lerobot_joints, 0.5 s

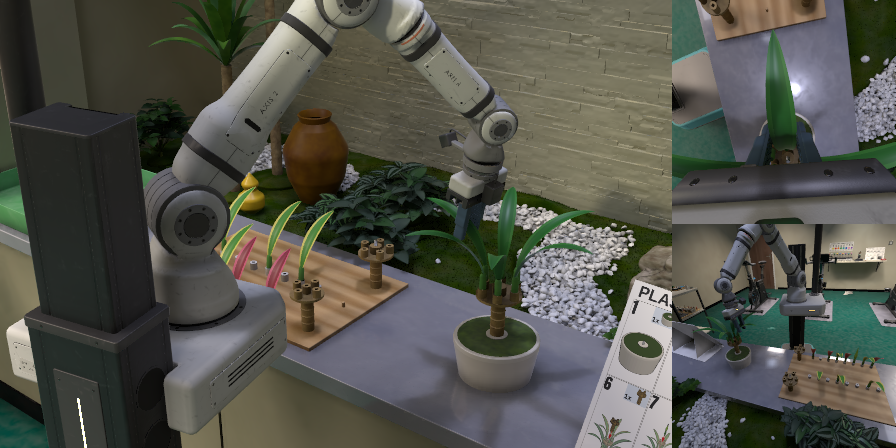R joints 37 36 101 15 48 -121, 510 -285 274, 7 19 -98, 96 -29 1, 28. Torso joints 484. Base. Camera -988 -831 999, 80 44 -41, 47 -88 -2
{"j1.pos": 37.0, "j2.pos": 35.7, "j3.pos": 100.9, "j4.pos": 15.2, "j5.pos": 48.2, "j6.pos": -120.8, "grip.pos": 26, "t1.pos": 484.1, "forward.pos": 0.0, "left.pos": 0.0, "turn_left.pos": 0.0}

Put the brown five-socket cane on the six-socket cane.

{"j1.pos": 37.0, "j2.pos": 35.6, "j3.pos": 101.0, "j4.pos": 15.1, "j5.pos": 48.3, "j6.pos": -120.8, "grip.pos": 42, "t1.pos": 484.0, "forward.pos": 0.0, "left.pos": 0.0, "turn_left.pos": 0.0}
